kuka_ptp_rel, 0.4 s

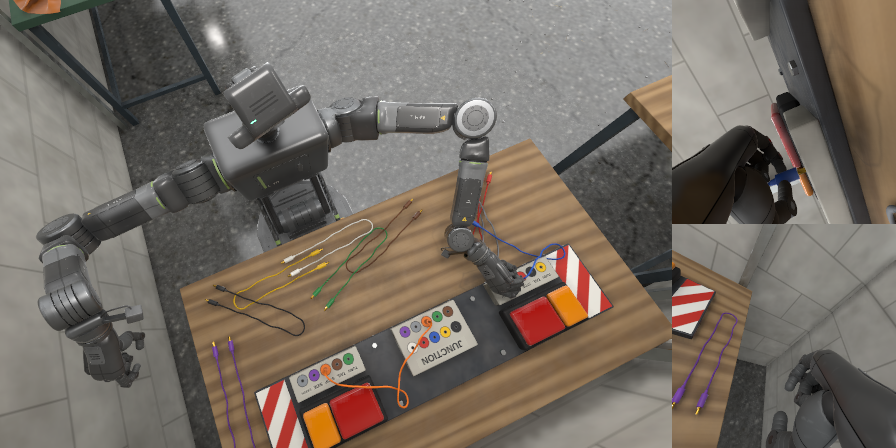R joints 142 87 -98 111 -102 95 -137, 422 -470 1041, 0 1 -100, 92 -39 0, 15, tips 17 26 106, 17 68 108, 6 43 74, -10 40 67, -22 39 60. L joints -56 125 38 97 6 -56 43, 649 480 899, 42 85 -30, -90 43 -5, 1, tips 17 -34 106, 19 -56 108, 6 -45 62, -10 -43 55, -22 -42 50. Torso joints 182. Base. Camera 553 -9 1781, -30 10 -95, 41 91 -4

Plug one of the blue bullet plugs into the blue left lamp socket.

R: PTP_REL {A1 0.14, A2 -0.07, A3 0.12, A4 -0.08, A5 0.08, A6 0.17, A7 -0.04}
R: GRIP(14.6)
L: PTP_REL {A1 -0.15, A2 0.15, A3 -1.23, A4 0.13, A5 -2.63, A6 -0.57, A7 4.23}
L: GRIP(0.3)
L: SET_thumb({thumb_x 2.3, thumb_y -11.8, thumb_z -10.2})
L: SET_index({index_x 2.8, index_y 9.6, index_z -10.1})
SET_torso({t1 -1.0})
